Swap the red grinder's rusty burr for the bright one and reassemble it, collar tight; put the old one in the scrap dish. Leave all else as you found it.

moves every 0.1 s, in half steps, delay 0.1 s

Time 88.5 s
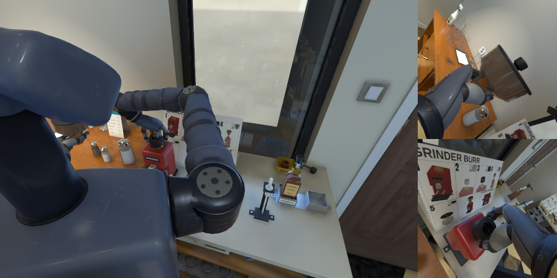C536 R444631429499600500598500519052t516513625i524580625m506580625r490543556l478541551e490568393 L378615416547504588588496453019t518462624i524420629m503437627r487387620l469389598e341641297

hold
hold
R500500500500500500500
hold
hold
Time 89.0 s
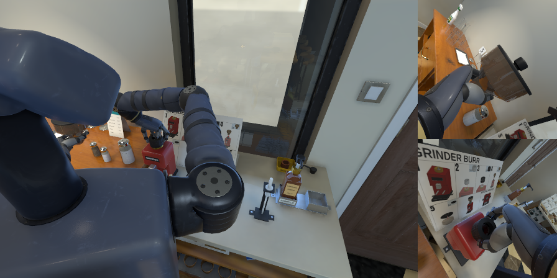C536 R444631429499600501598501519052t516513625i524580625m506580625r490543556l478541551e491568393 L378615416547504588588496453019t518462624i524420629m503437627r487387620l469389598e341641297

hold
hold
R500502502t501520497i499490499m500490498
R501502504500500498500t500499500i500499500m500499500e493492497
Rt500499500i500502500m500501500e491484496
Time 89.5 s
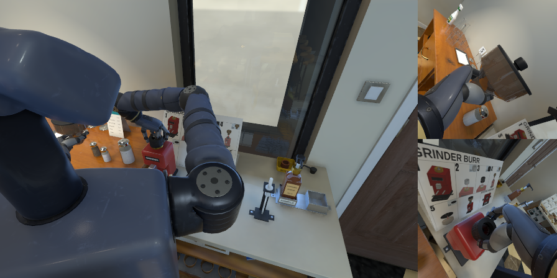C536 R444631429499600500598500519053t516513625i524581625m506580625r490543556l478541551e491568393 L378615416547504588588496453019t518462624i524420629m503437627r487387620l469389598e341641297

Rt500498500i500503500m500503500
R500502502498498500500t501498500i500504500m500504500
R500502502498490500500t501492500i500507500m500508500r500499502l500499501
R500500500500456500500t500493500i500505500r501497503l500499504
R502498498502420500500t499497500i500502500m500502500r500499505l500499503e548466501
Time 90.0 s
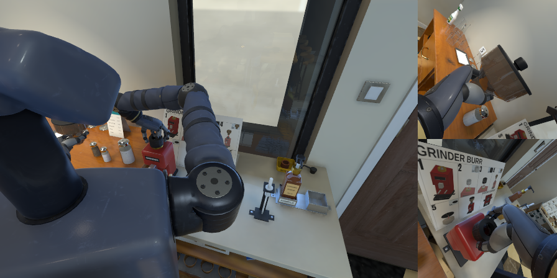C536 R444632430500600500596500527065t517506625i524587626m506587626r490542557l478541552e490566393 L378615416547504588588496453019t518462624i524420629m503437627r487387620l469389598e341641297

R502498498500404500500t499501500r500499503l501499505
R502498498500402500500t499503500r500501505
R502500500500402500500r500499505l500500503
R500500500500400500500r500499505l500500502
R500500500498400502500l500500502
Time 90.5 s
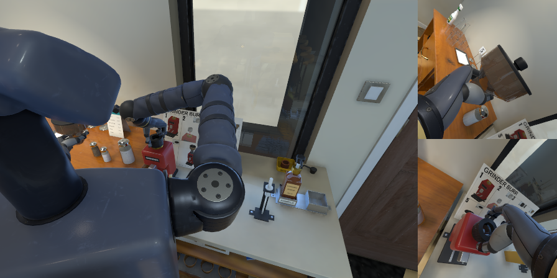C536 R444632429501600500538500593066t515506625i524587626m506587626r490541564l478540557e508560392 L378615416547504588588496453019t518462624i524420629m503437627r487387620l469389598e341641297

R502498500498402502500
R502498500500402502500e582504481
R500500500500404502500l501499501
R500498500500414502500
R500500502498424500500
